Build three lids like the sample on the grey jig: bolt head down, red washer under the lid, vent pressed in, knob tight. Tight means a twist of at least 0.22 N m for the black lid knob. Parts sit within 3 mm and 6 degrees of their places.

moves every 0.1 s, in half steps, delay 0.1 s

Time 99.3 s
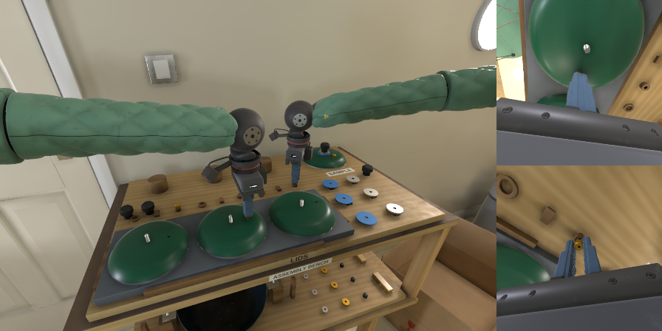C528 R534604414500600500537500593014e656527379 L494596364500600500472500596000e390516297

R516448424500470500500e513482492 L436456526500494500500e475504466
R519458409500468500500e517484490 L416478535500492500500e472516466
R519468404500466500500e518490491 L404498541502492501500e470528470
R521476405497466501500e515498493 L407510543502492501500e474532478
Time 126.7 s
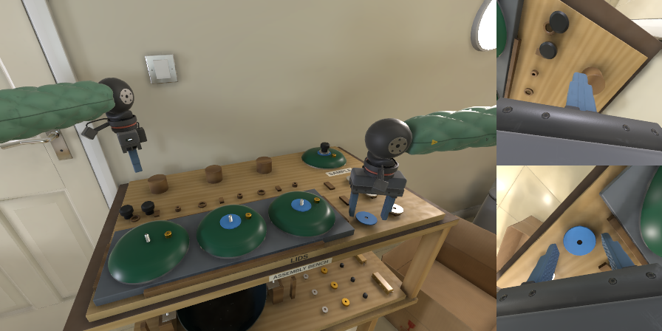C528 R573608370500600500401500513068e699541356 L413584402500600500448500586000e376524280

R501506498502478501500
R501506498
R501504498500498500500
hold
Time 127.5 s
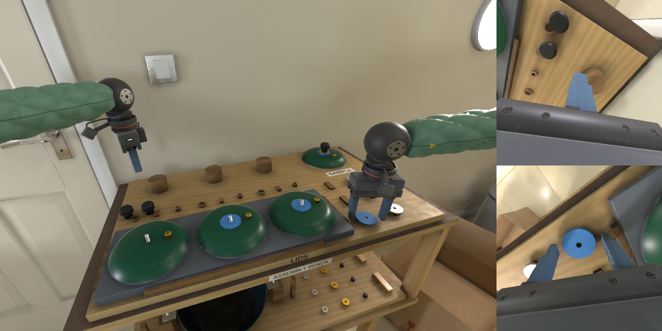C528 R573609370500600500400500506055e699542357 L413584402500600500448500586000e376524280

hold
R501496498
R498478499500502500500
R494458498500502500496e482478512
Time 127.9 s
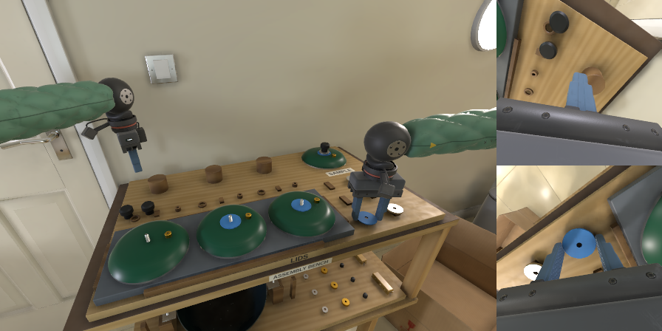C528 R573607370500600500400500507050e699541357 L413584402500600500448500586000e376524280

R477440494500504500500e465466522
R455434488500506500500e446460536
R427440486500508500500e419458554
R408452483500508500500e398458564
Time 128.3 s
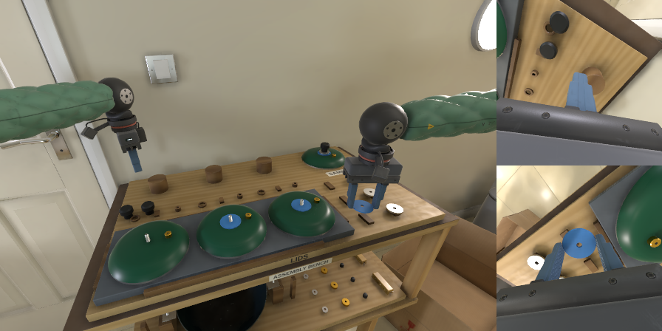C528 R561594368500600500401500512050e690533362 L413584402500600500448500586000e376524279

R395462479500508500500e382458567
R395474479501506503500e379468560
R394482478501506503500e377472556
R392486477499508502500e372478553
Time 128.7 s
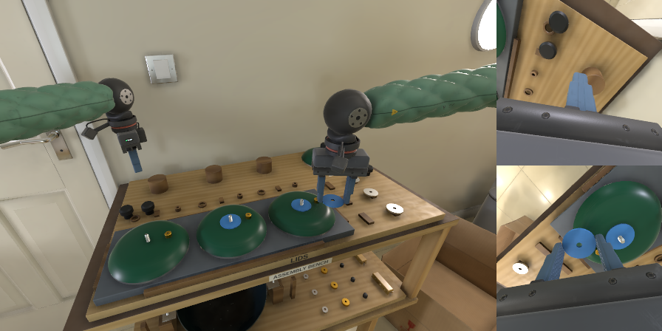C528 R538589364500600500401500517050e667524373 L413584402500600500448500586000e376524280

R391490479500508500500e368482548
R391494479502508501500e365488541
R391498479501508503500e370490535
R389496478501508503500e369492529
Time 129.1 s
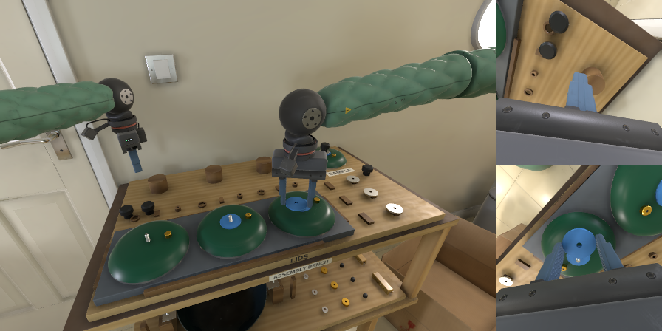C528 R518589361501600500402500522050e642519381 L413584402500600500448500586000e376524280

R392496477499508502500e369496522
R389496478500508500500e367500518
R389496478502508501500e368502512
R389496478501506503500e372504507
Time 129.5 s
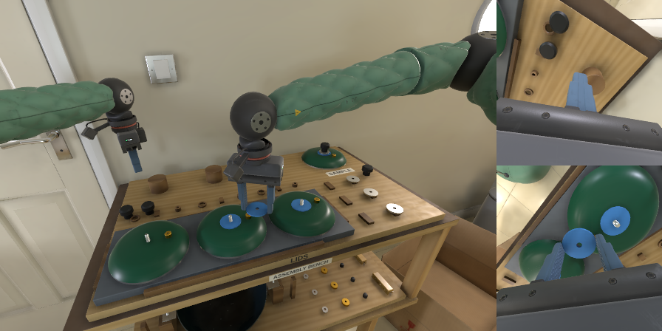C528 R491588356501600500404501528050e617516384 L413584402500600500448500586000e376524280

R391498479501506503500e375508502
R393498480501508503500e377510496
R394498478500508500500e375514492
R393498480500508500500e375518487
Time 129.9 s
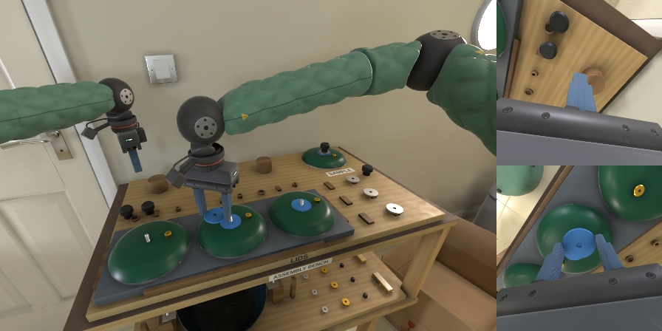C528 R471588353501600500405501533050e593515383 L413584402500600500448500586000e377524280

R393500480502508501500e379518482
R392504477501508503500e380520476
R401506478501506503500
R413510482502506501500
